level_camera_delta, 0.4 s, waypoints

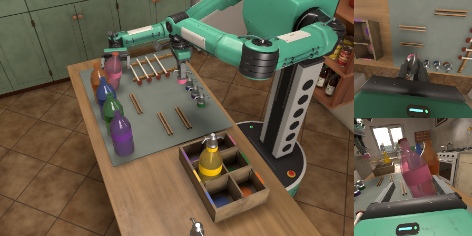R -297 939 1264, 13 -1 -99, -99 -3 -13, 105. L 6 823 1060, 5 100 -8, -29 9 95, 27. Base. Camera 1055, -1 71 70, 100 2 0

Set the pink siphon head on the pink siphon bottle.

R502502487501499498499 L499500500500500500490 B500500500
